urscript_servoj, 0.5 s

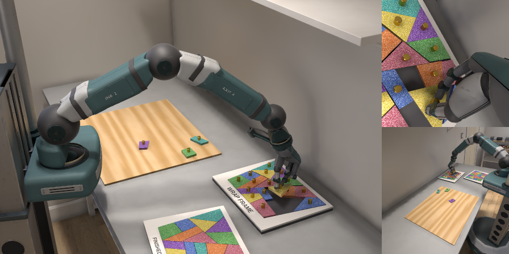R joints 1 56 73 32 -33, 703 -18 66, -23 -32 -92, 84 41 -35, 5, tips 20 22 126, 21 43 117, 5 40 64. Torso joints 628. Base. Camera 302 -1335 985, 8 88 -46, 99 -11 -4
servoj([0.0199, 0.9707, 1.2737, 0.5653, -0.5704])
rq_move(242)
set_thumb([0.020, 0.022, 0.126])
set_index([0.021, 0.043, 0.117])
set_middle([0.005, 0.040, 0.064])
set_torso([0.628])
set_base([0.000, 0.000, 0.0000])

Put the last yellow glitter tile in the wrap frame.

servoj([0.0449, 1.0132, 1.2362, 0.5375, -0.5229])
rq_move(255)
set_thumb([0.021, 0.028, 0.125])
set_index([0.020, 0.038, 0.114])
set_base([0.000, 0.000, 0.0002])
